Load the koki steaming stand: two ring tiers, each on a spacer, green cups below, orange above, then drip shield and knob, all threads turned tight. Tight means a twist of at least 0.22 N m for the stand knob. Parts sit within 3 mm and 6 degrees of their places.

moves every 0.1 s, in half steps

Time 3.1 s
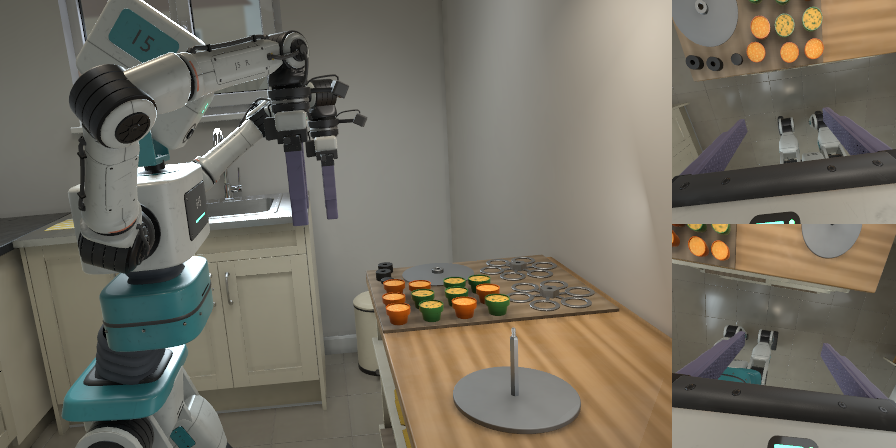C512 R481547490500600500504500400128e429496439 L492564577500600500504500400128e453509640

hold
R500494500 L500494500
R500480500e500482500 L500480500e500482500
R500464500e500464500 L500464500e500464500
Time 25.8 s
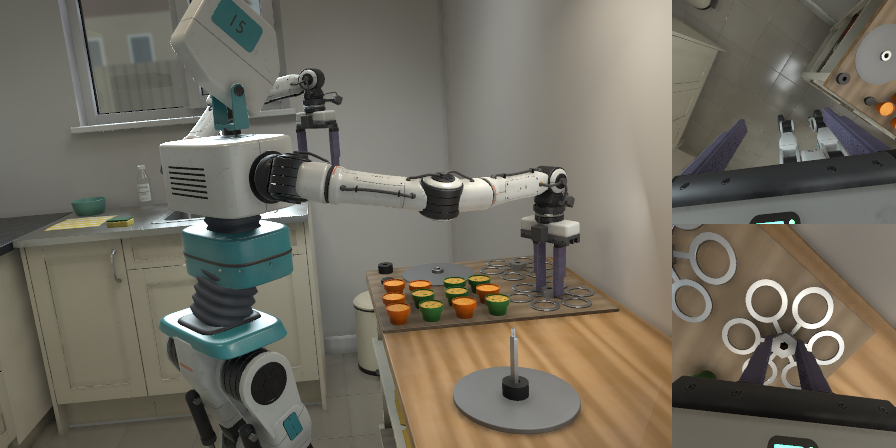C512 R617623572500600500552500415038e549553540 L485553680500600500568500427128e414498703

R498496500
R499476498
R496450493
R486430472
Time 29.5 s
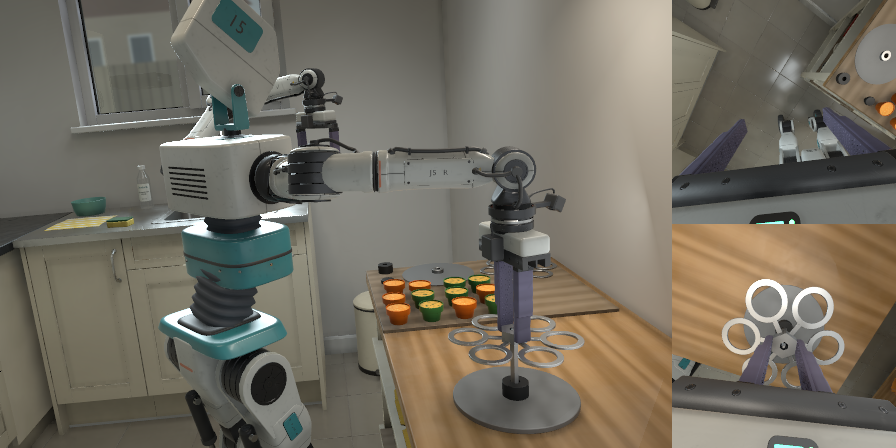C512 R563598465499600500525500403038e489528478 L485553680500600500568500427128e414498703

hold
hold
hold
R500518500
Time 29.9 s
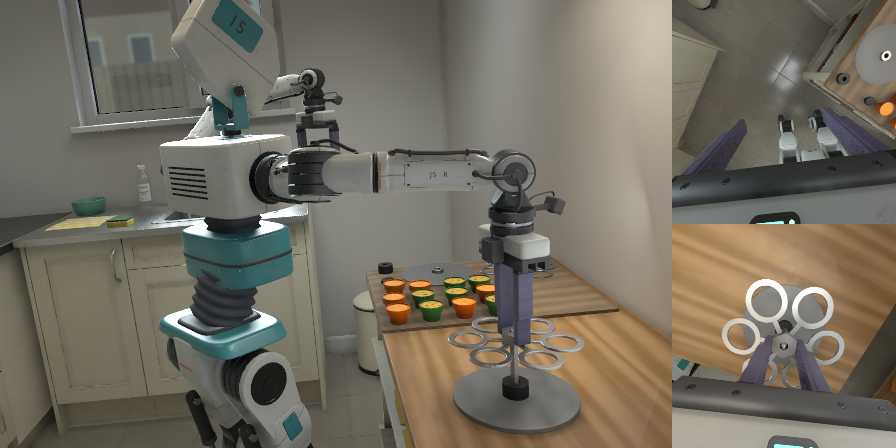C512 R563600465500600500525500403038e489528478 L485553680500600500568500427128e414498703

R500542500
R500558500
R500562500
R500552500
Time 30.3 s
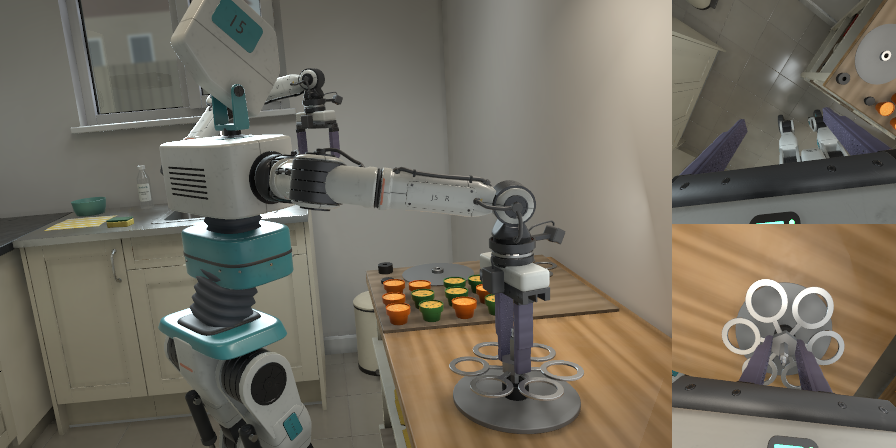C512 R563613465500600500525500403038e490531477 L485553680500600500568500427128e414498703

R500536500
R500516500
hold
R500498500
hold
R500500500500500500516
hold
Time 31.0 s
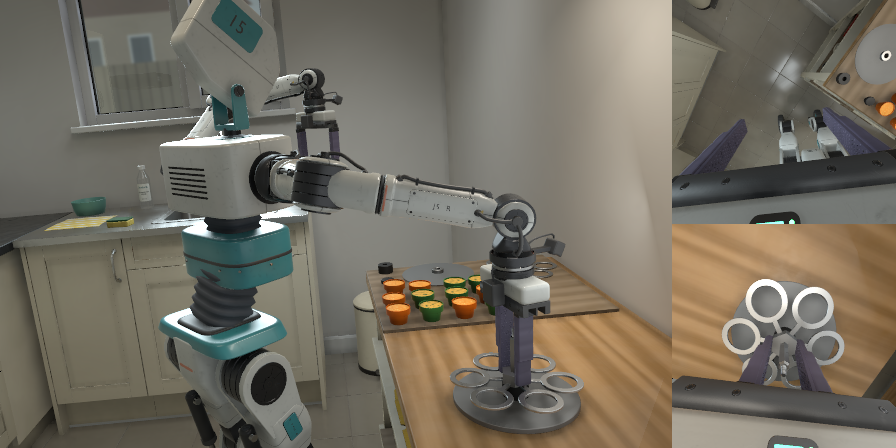C512 R563616465500600500525500403038e491533477 L485553680500600500568500427128e414498703

hold
hold
hold
hold
R500496500
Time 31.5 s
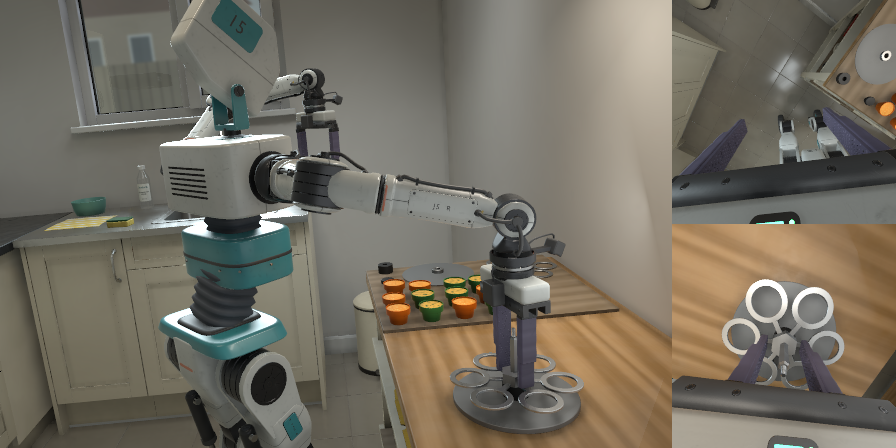C512 R563616465500600500525500403054e491533477 L485553680500600500568500427128e414498703

R500478500
R500454500
R500428502
R499410506
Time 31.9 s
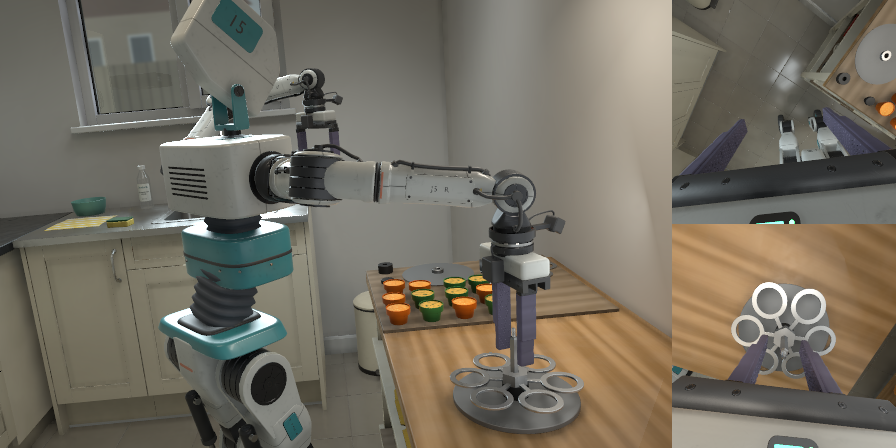C512 R563604465500600500525500403054e490530478 L485553680500600500568500427128e414498703

R497404514
R494406527
R486430552
R480462579
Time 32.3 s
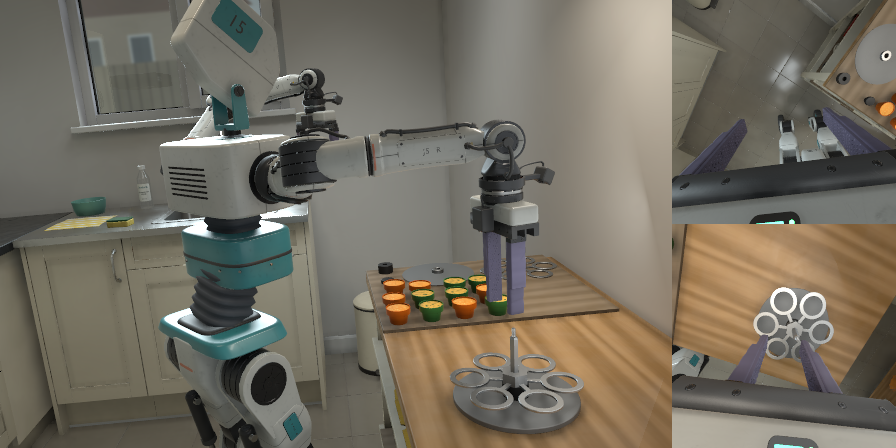C512 R561587474500600499525499403054e487524478 L485553680500600500568500427128e414498703

R478492594
R477510597502500500510
R477524599e490506498
R477528599e499510498
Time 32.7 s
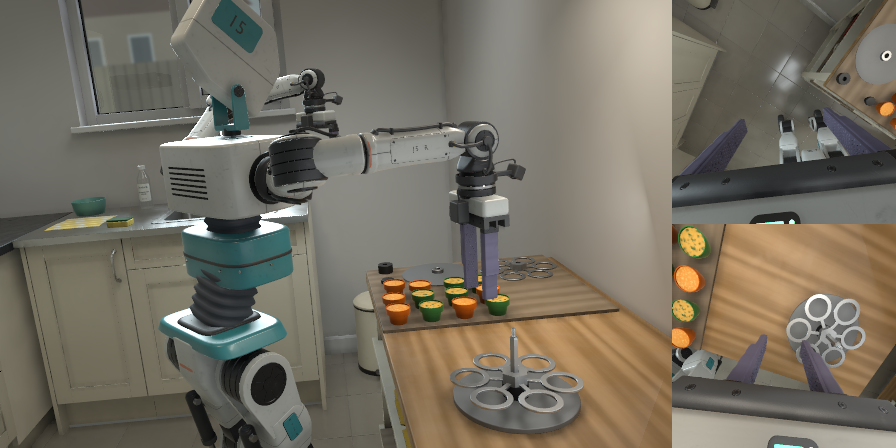C512 R556590495500600499525499403064e483523478 L485553680500600500568500427128e414498703

R477530599
R477528597
R477528597
R477528597
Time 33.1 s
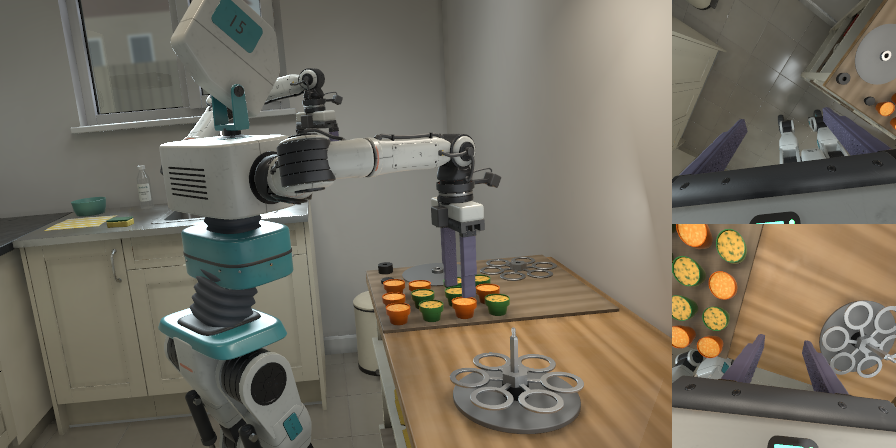C512 R552595514500600499525499403064e486524478 L485553680500600500568500427128e414498703

R477528597
R477528597e549514509
R477528597e558518514
R478530595e565518519
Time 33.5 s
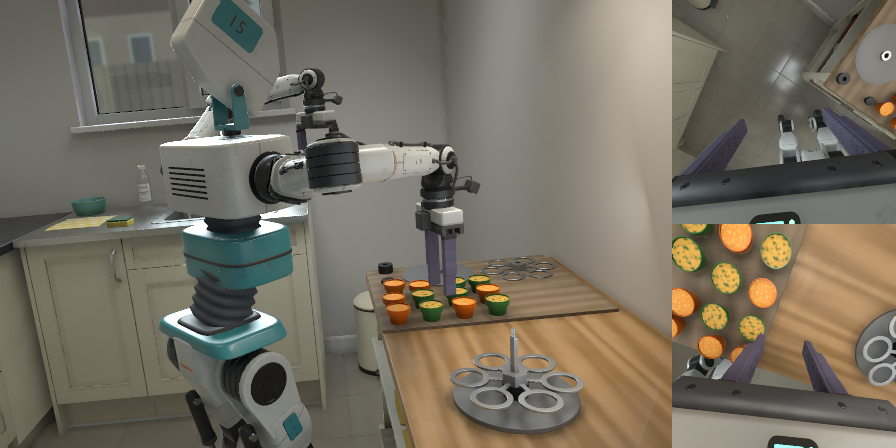C512 R547602537500600499525499403064e497526480 L485553680500600500568500427128e414498703

R479534590
R480540579
R486544550
R495542519
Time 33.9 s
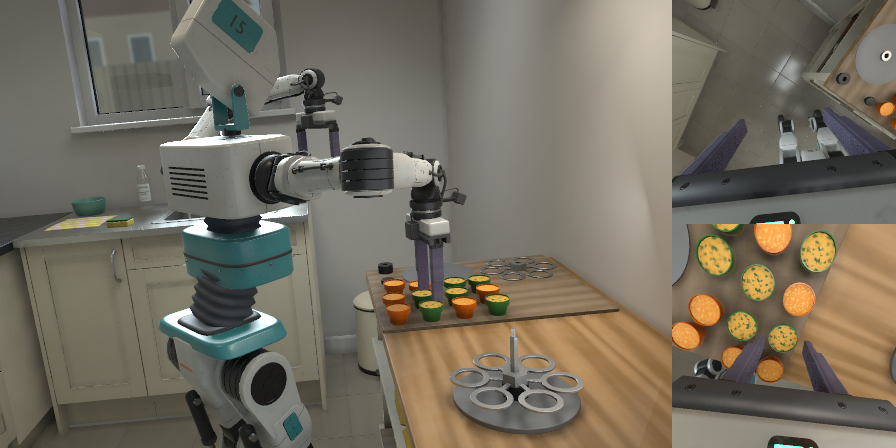C512 R543611551500600500525500403064e510530485 L485553681500600500568500427128e414498703

R499524504
hold
R500500500
hold
R500502500
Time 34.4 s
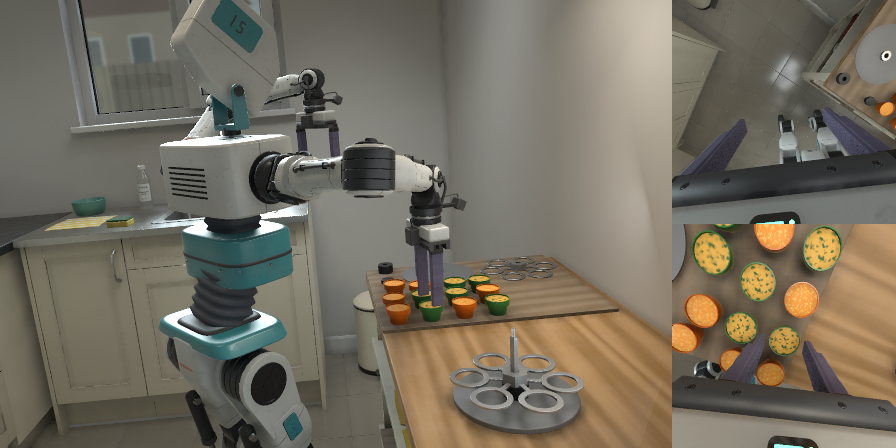C512 R543613552500600500525500403064e511530486 L485553680500600500568500427128e414498703

R500512498
R500524498
R502526500
R502520500
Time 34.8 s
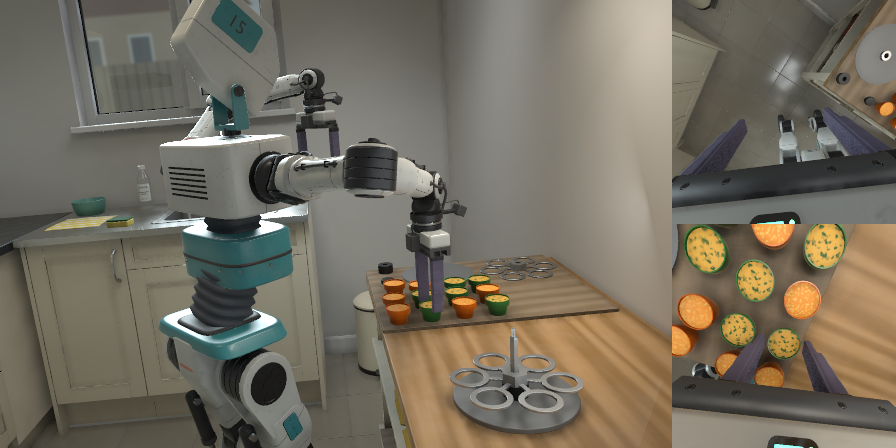C512 R543617551500600500525500403064e512530486 L485553680500600500568500427128e414498703

R500510500
hold
hold
R500500500500500500486
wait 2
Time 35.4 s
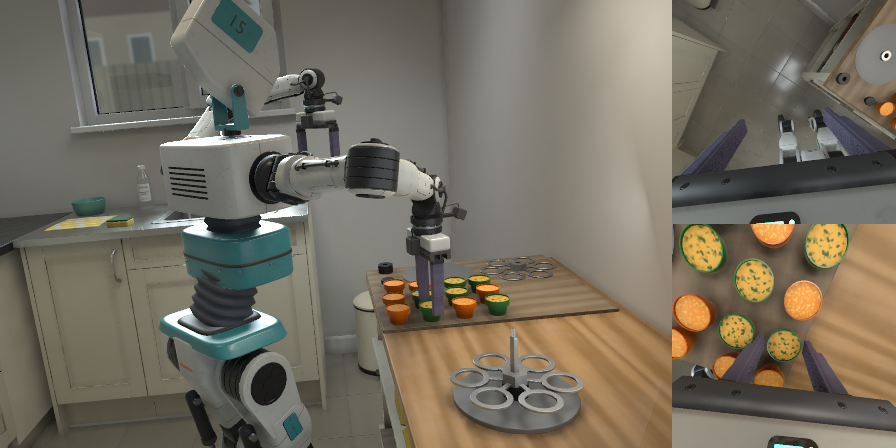C512 R543619551500600500525500403064e513530486 L485553680500600500568500427128e414498703

hold
hold
hold
R500498498
R502478492
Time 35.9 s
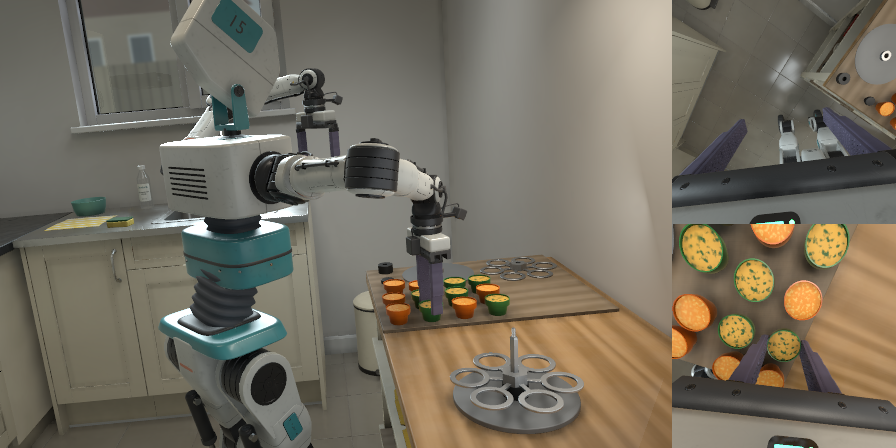C512 R543619551500600500525500403053e512530486 L485553680500600500568500427128e414498703

R504458484
R509446459e455488479
R515442434e436484473
R521448417e428480473
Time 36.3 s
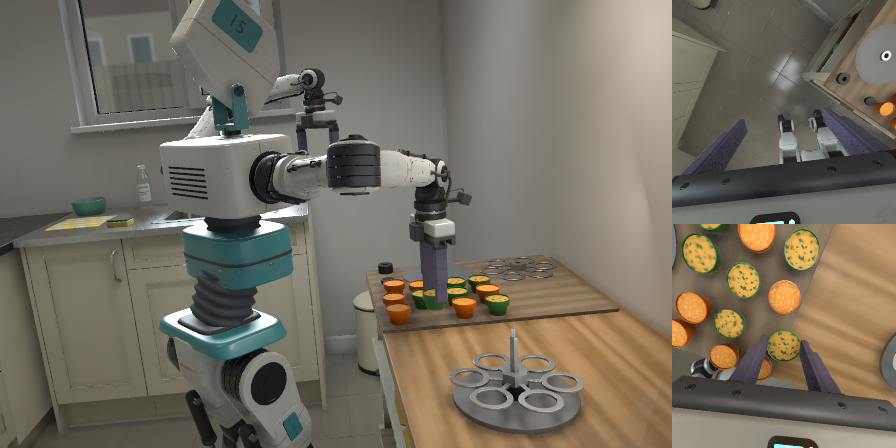C512 R545608543500600500525500403053e503527482 L485553680500600500568500427128e414498703

R521460408e435484481
R524464405e442490485
R525466403
R523466403
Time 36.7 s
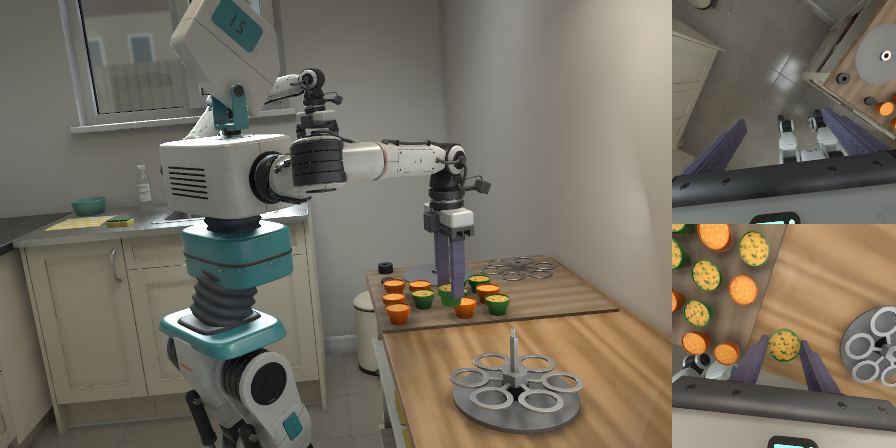C512 R550600525500600501525501403053e490524478 L485553680500600500568500427128e414498703

R522466405
R524466405
R525468403
R523468403
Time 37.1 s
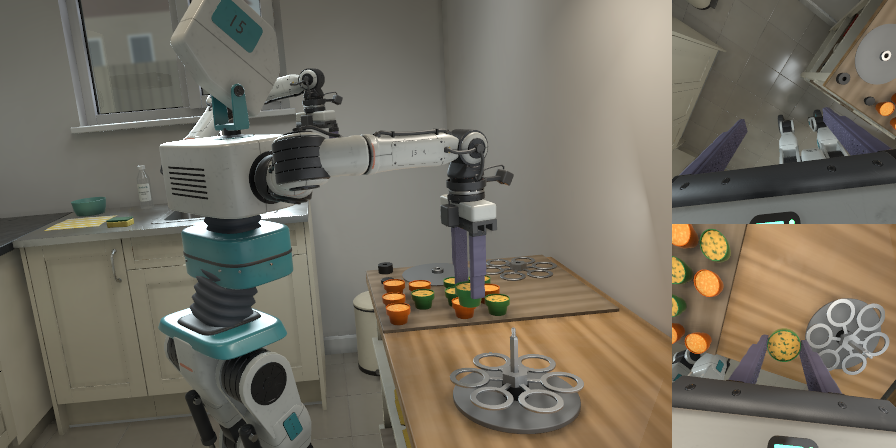C512 R555592501500600501525501403053e484523478 L485553680500600500568500427128e414498703

R523466403e498502500
R525470403e508506500
R526474403
R525480401
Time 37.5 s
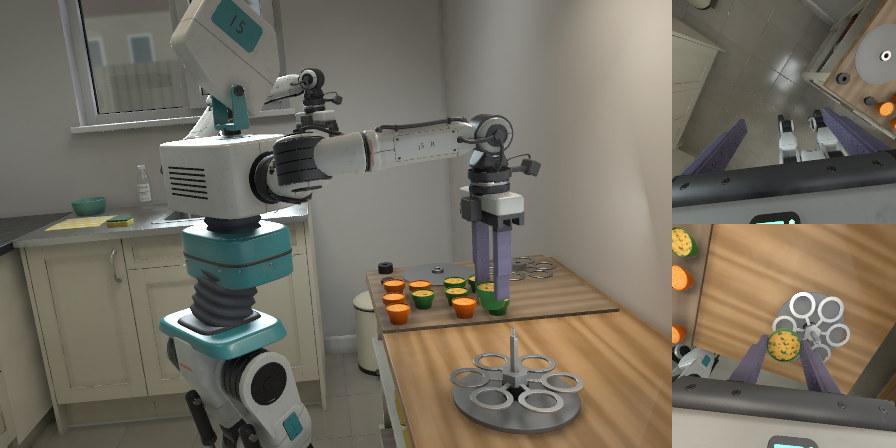C512 R560585480500600501525501403053e485523478 L485553680500600500568500427128e414498703

R525488399
R525496399
R525508403
R521536419
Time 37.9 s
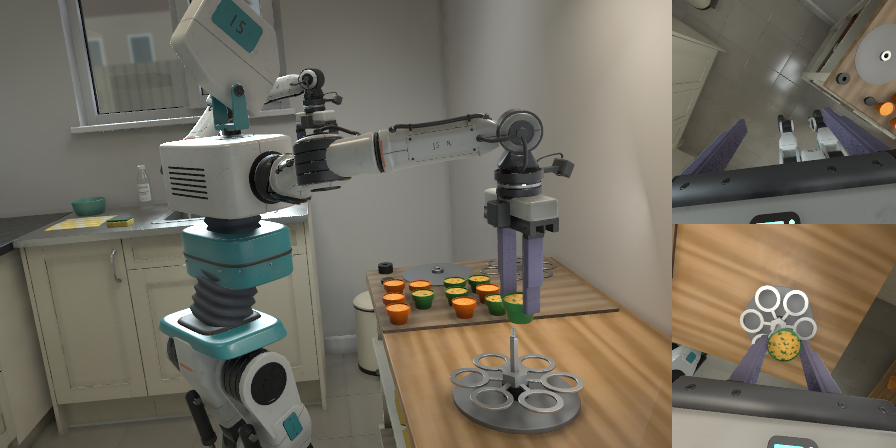C512 R565584458499600502525502403053e494524479 L485553680500600500568500427128e414498703

R516566438
R513584460
R509590478
R505576489
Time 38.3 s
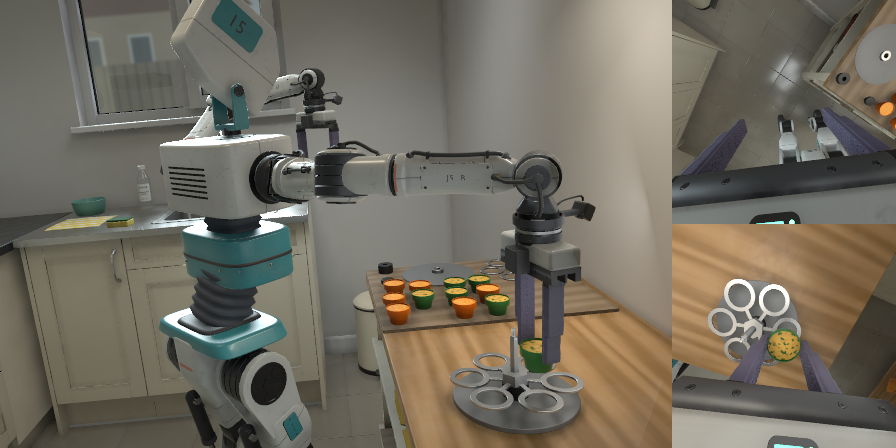C512 R567601449499600501525501403053e500531480 L485553680500600500568500427128e414498703

R502554492
R501526496
R502508500
hold
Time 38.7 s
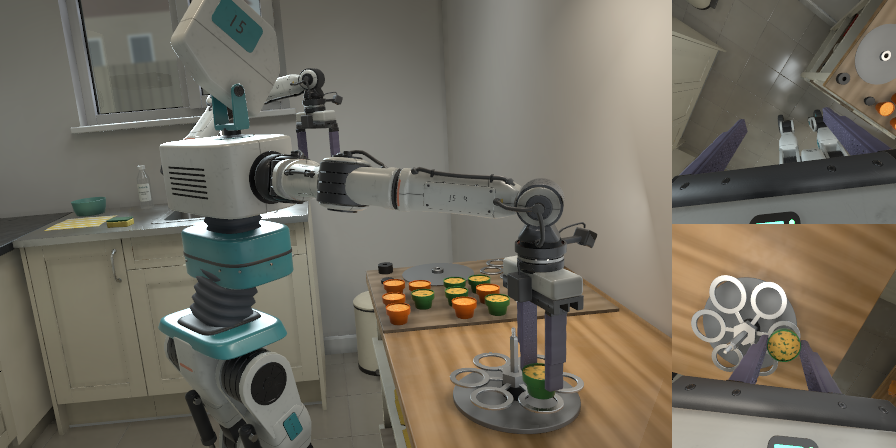C512 R568608447500600500525500403053e501534480 L485553680500600500568500427128e414498703

hold
R500504500
R500514500
R502526500
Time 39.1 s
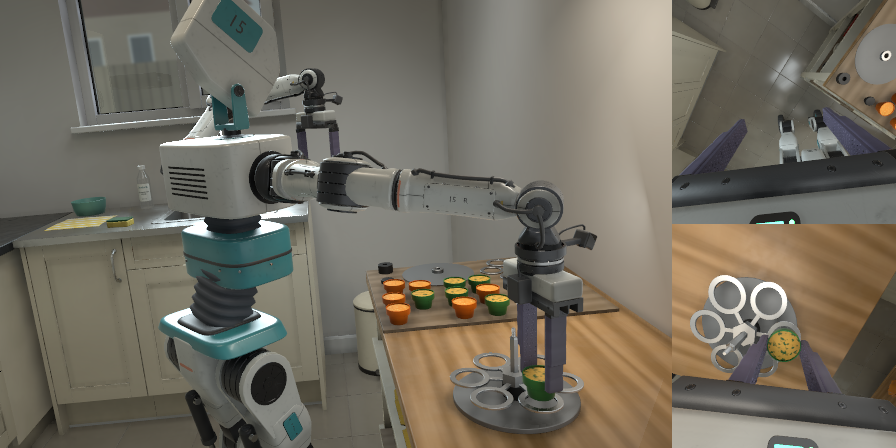C512 R568609448500600500525500403053e501534480 L485553680500600500568500427128e414498703

R502534500
R500532500
R498522500498500500511
R498510500
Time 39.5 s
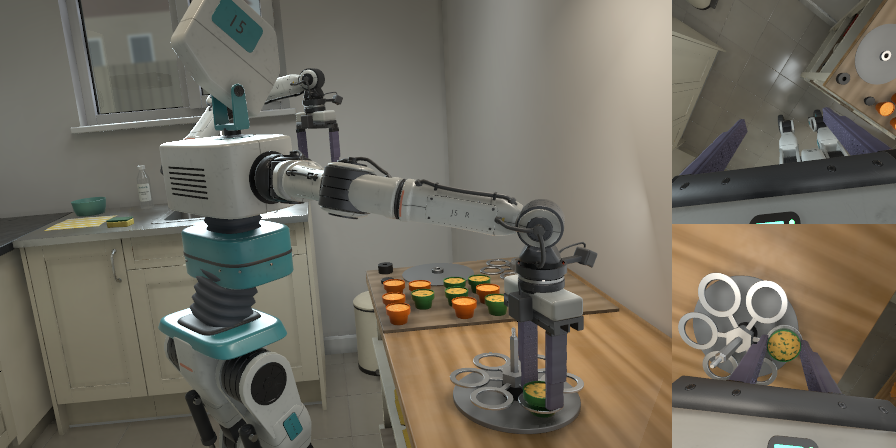C512 R568616448500600500525500403053e501536480 L485553680500600500568500427128e414498703

R500502500
hold
hold
hold
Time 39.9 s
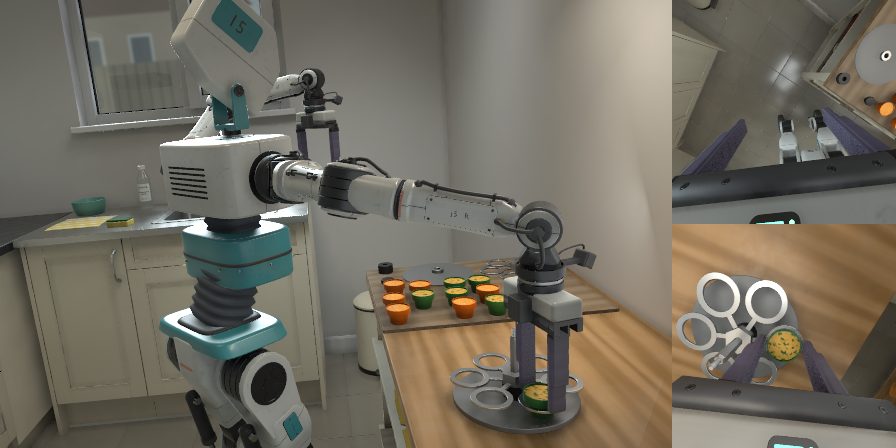C512 R568617448500600499525500403064e501536480 L485553680500600500568500427128e414498703

R500496500
R500478500
R498454500
R500426502
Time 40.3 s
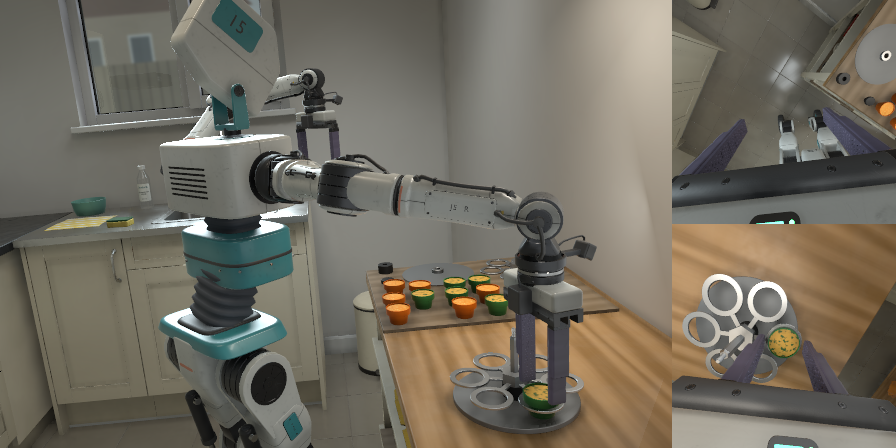C512 R568612448500600499525499403064e501534480 L485553680500600500568500427128e414498703

R499408504
R501404513
R503410530502498500500
R506440561502494500500
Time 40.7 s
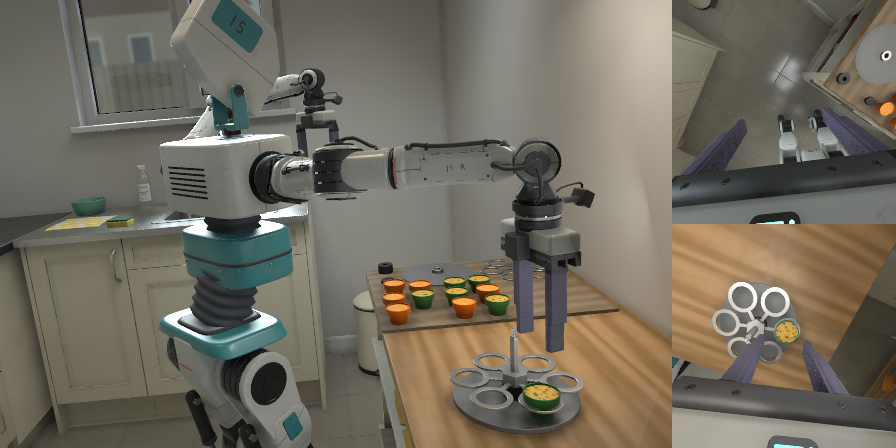C512 R568592451500600500525500403064e499528480 L485553680500600500568500427128e414498703

R510476589500490500500
R511502601500490500500
R511514603502490500500
R511520603502490500500
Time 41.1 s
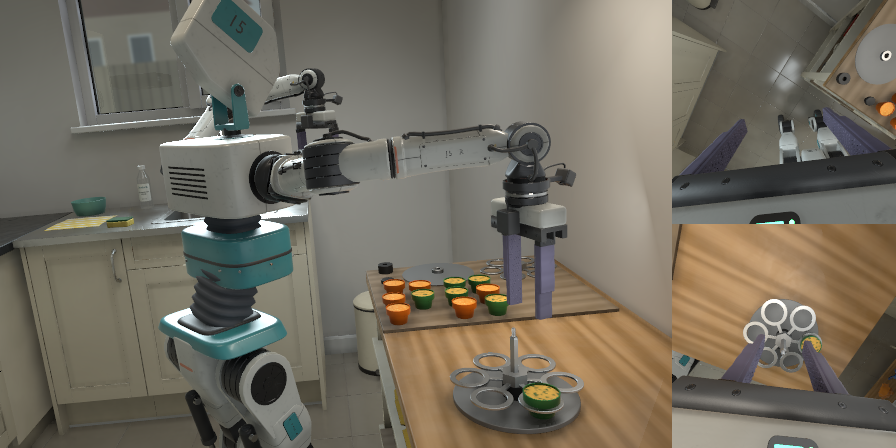C512 R571590471500600499532499405064e496526480 L485553680500600500568500427128e414498703

R511524603502490500500
R511524603502490500500
R513524604502488500500
R511524601502488500500
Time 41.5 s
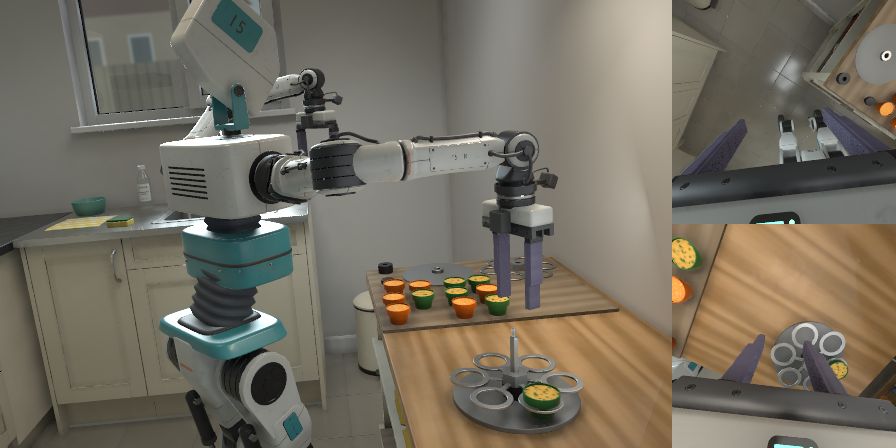C512 R573595493500600499540499408064e499527481 L485553680500600500568500427128e414498703

R511524601502490500500
R511522601502490500500
R511522601502490500500
R511524601500490500500
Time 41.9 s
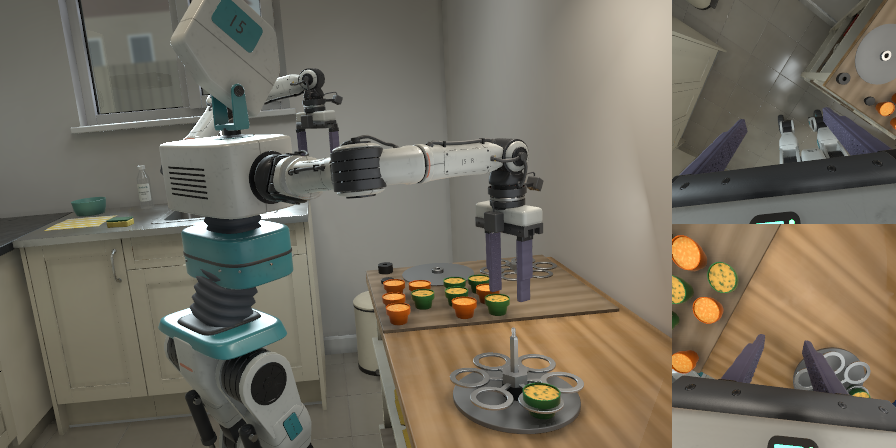C512 R576599513500600500546500411064e508529484 L485553680500600500568500427128e414498703

R511524601500490500500
R511524601502490500500
R512524599502490499500
R510526597500490498500
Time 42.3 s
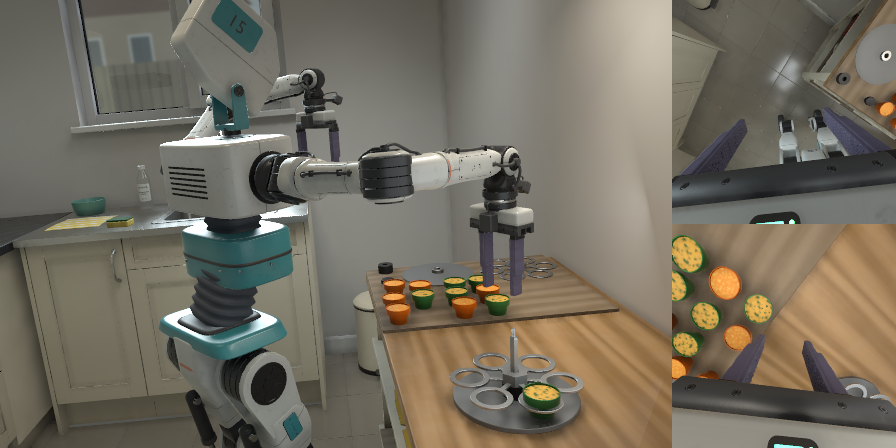C512 R579605538500600500553500415064e520534491 L485553680500600500568500427128e414498703

R508530588500490500500
R508534563
R506532538502496500500
R502520517
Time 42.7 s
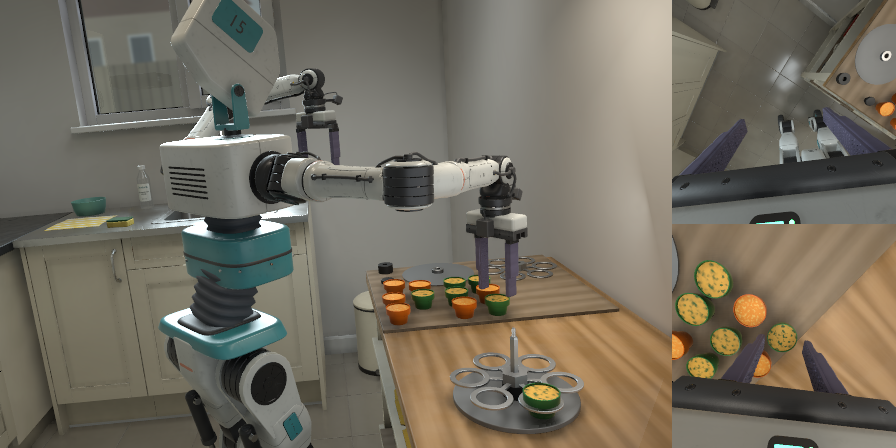C512 R580612552500600500557500418064e529539498 L485553681500600500568500427128e414498703

hold
hold
hold
R499514498
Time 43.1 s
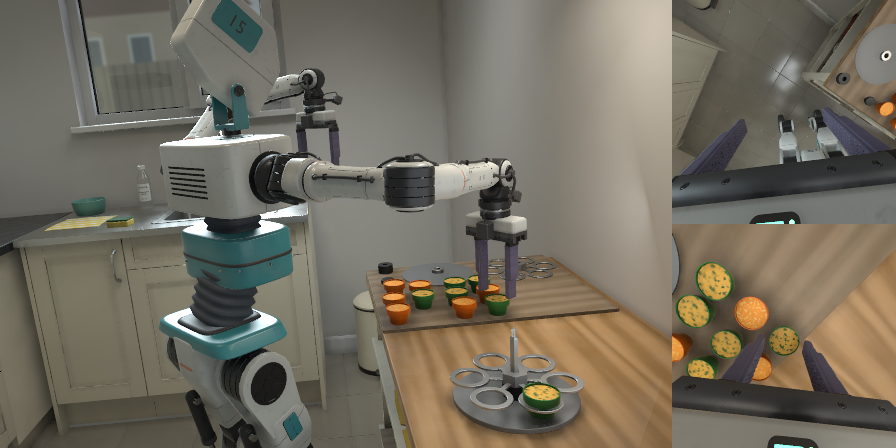C512 R580613553500600500558500418064e529539498 L485553680500600500568500427128e414498703

R499526498
R500526500
R500520500
R500512500
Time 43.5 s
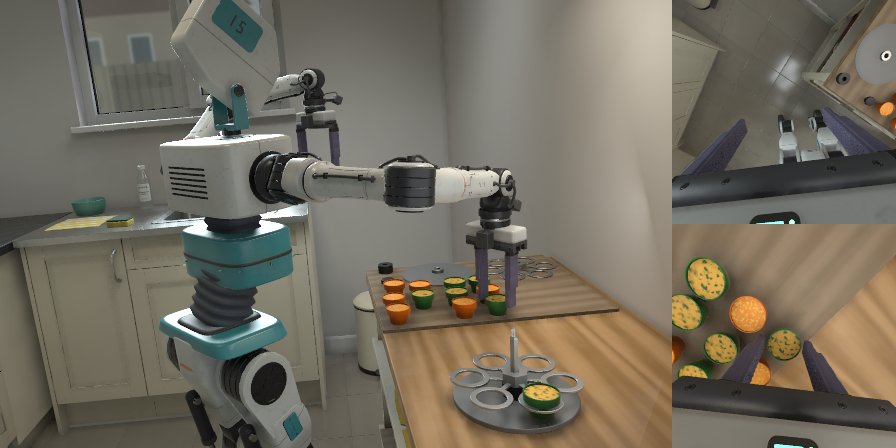C512 R580619552500600500558500418064e529540498 L485553680500600500568500427128e414498703

hold
hold
R500500500500500500486
hold
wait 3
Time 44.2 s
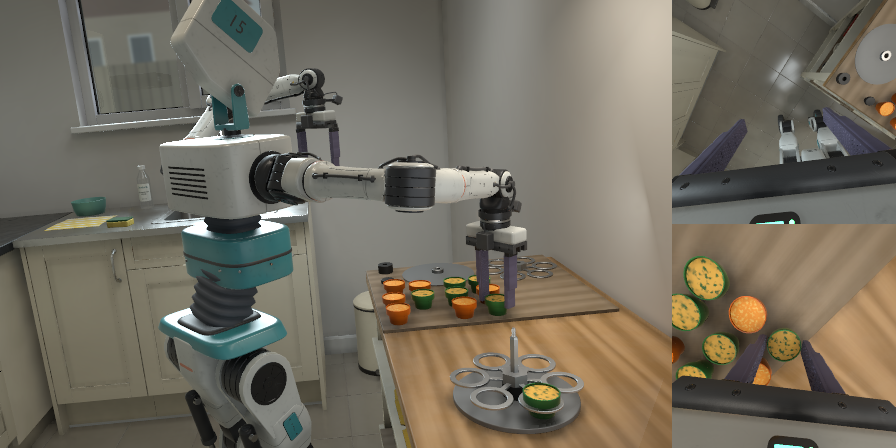C512 R580619552500600500558500418052e529540498 L485553680500600500568500427128e414498703

hold
R500496498
R498480489
R493464476
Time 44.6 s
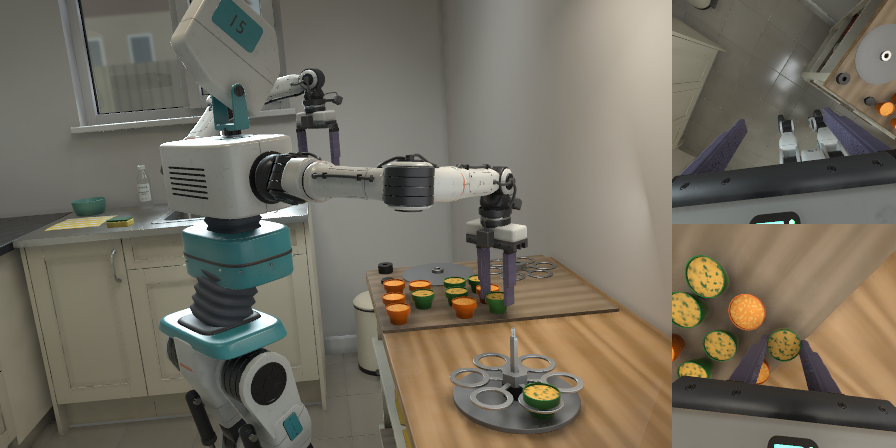C512 R580616551500600500558500418053e529539498 L485553680500600500568500427128e414498703

R483460449
R476466425
R472478409e435468452
R469488403e430472455
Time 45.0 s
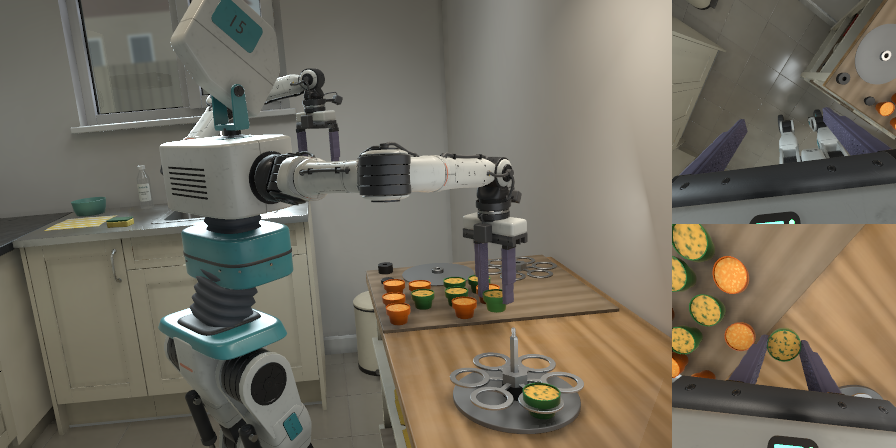C512 R574610534500600500558500418053e518533489 L485553680500600500568500427128e414498703

R470492401
R470494401
R470494401
R470494401
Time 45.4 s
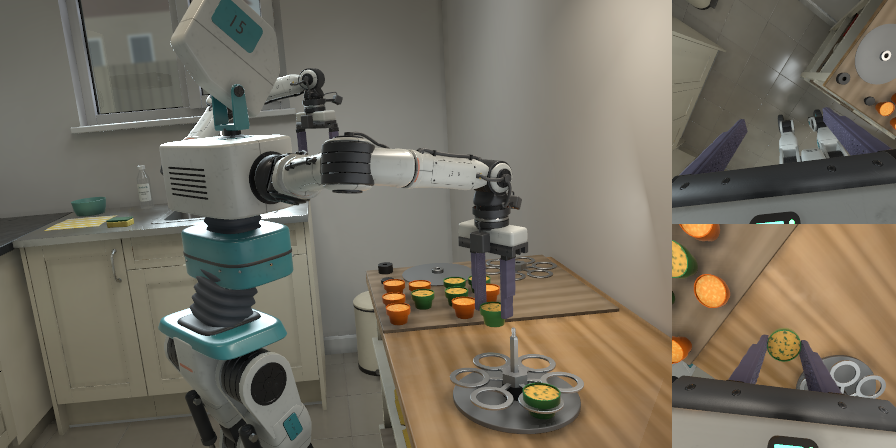C512 R568608512500600500558500418053e503526482 L485553680500600500568500427128e414498703

R472494401
R471494403e444490485
R471496405e448498486
R471500411
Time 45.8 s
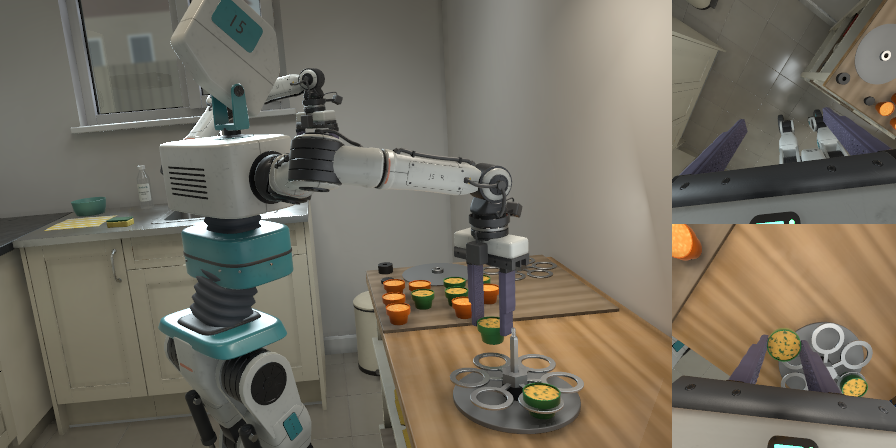C512 R561608491500600501558501418053e490524479 L485553680500600500568500427128e414498703

R478502427498502500500
R485504449
R493502476
hold
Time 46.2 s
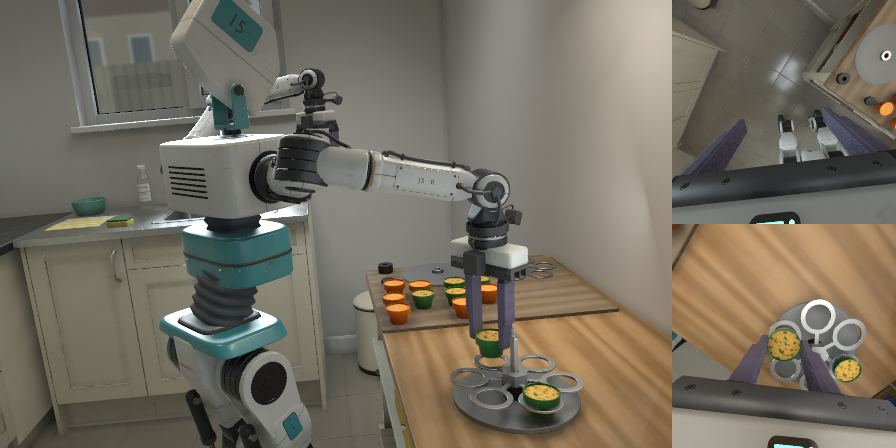C512 R558608482500600500557500418053e485523478 L485553680500600500568500427128e414498703

R500500500
hold
R500502500
R502508500
R502516499
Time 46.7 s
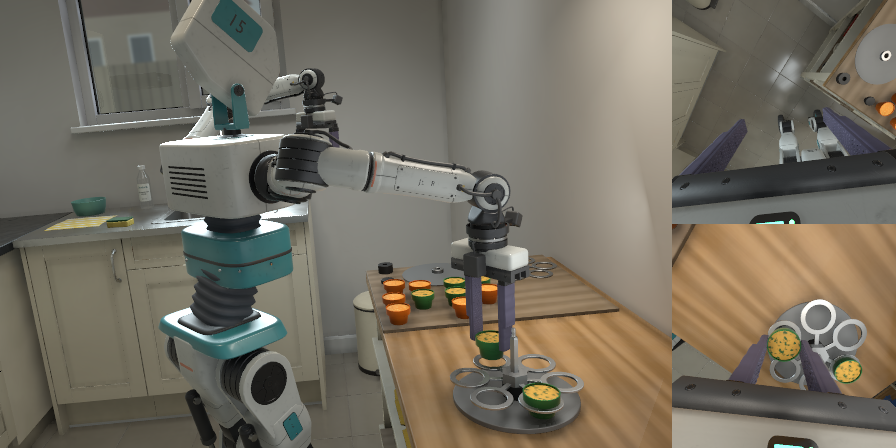C512 R558610482500600500557500418053e485524478 L485553680500600500568500427128e414498703

R500528498
R500536500
R500530500
R500520500500500500511
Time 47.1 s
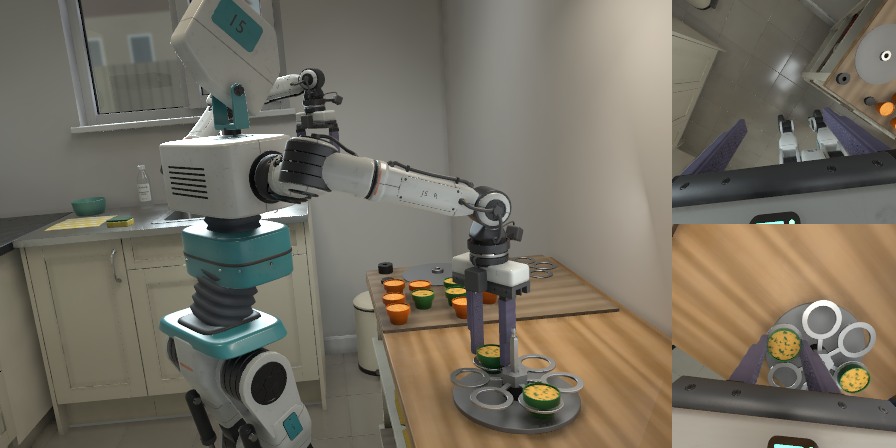C512 R558616482500600500557500418053e487525478 L485553680500600500568500427128e414498703

R500510500
hold
R500500500
hold
hold
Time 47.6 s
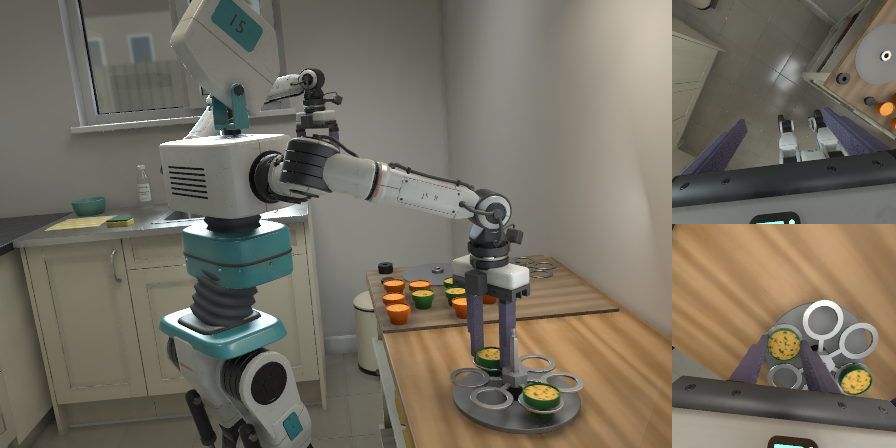C512 R558617482500600500557500418053e487525478 L485553680500600500568500427128e414498703

hold
hold
R500496500
R500478500
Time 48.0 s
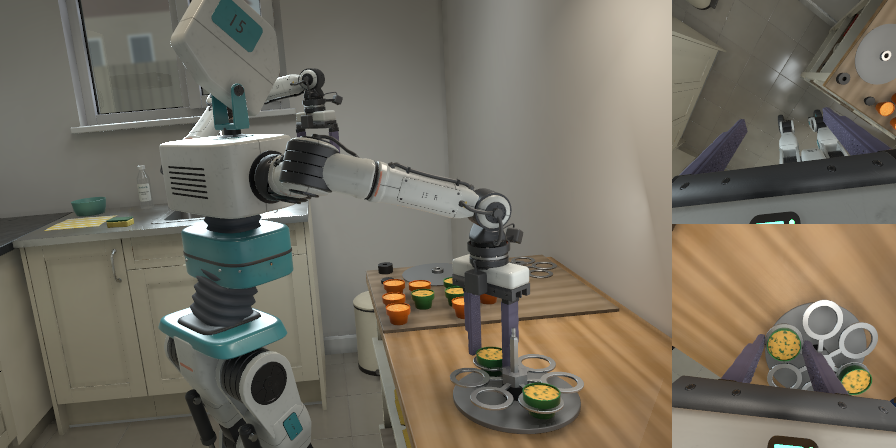C512 R558616482500600500557500418064e487525478 L485553680500600500568500427128e414498703

R499458504
R500446527
R502446554
R502466579
